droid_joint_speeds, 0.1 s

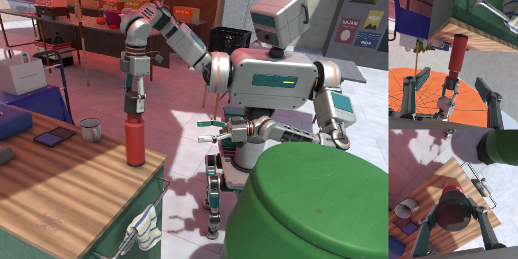R joints 12 131 -8 95 -82 100 -162, 435 -612 1108, 5 -4 -100, 77 64 1, 71. L joints 68 -4 -77 93 -121 26 -11, 421 -356 1001, -2 -99 -14, 100 -2 1, 112. Torso joints 222. Camera 1295 -451 1510, -86 7 -50, 3 100 9

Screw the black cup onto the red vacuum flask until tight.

[-0.13, -0.01, 0.01, -0.12, 0.04, 0.09, -0.14, 0.57, 0.00, -0.01, 0.00, 0.00, -0.01, 0.00, 0.01, 0.22, 0.000]
